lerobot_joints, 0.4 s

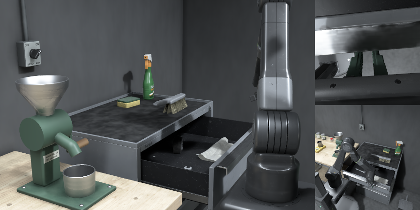R joints 71 38 100 15 40 -82, 179 -418 102, 17 0 -98, 0 -100 0, 16. Torso joints 485. Camera -150 1022 598, 48 -84 -25, -87 -49 -1
{"j1.pos": 70.5, "j2.pos": 38.3, "j3.pos": 99.6, "j4.pos": 14.9, "j5.pos": 39.7, "j6.pos": -81.6, "grip.pos": 15, "t1.pos": 484.7}

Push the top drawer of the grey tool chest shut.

{"j1.pos": 62.8, "j2.pos": 39.5, "j3.pos": 96.9, "j4.pos": 14.0, "j5.pos": 39.8, "j6.pos": -73.1, "grip.pos": 15, "t1.pos": 484.7}
